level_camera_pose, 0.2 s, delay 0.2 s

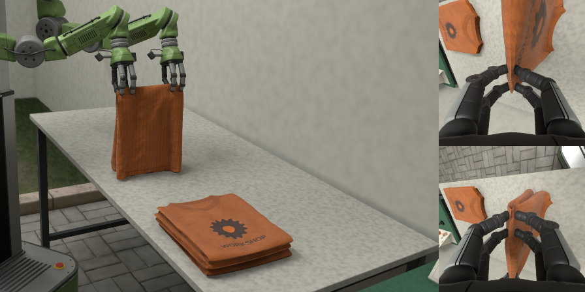R -287 461 1760, 20 92 -33, -48 39 79, 5, tips 18 -9 147, 18 12 145, -18 10 146, -18 -11 147. L -124 460 1857, 20 92 -34, -47 39 79, 3, tips 18 7 146, 18 -12 147, -18 -8 147, -18 11 146. Base. Camera 775, 3 34 94, 100 -8 0
R428615690520592467452539579005t500500500i500500500m500500500r500500500 L469615714520592466453539579003t500500500i500500500m500500500r500500500 B500500500

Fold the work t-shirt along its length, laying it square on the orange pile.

R433619683520592467452539579000t500528483i500466480m500465478r500536477 L474619707520592466453539579000t500476486i500536478m500536476r500466479
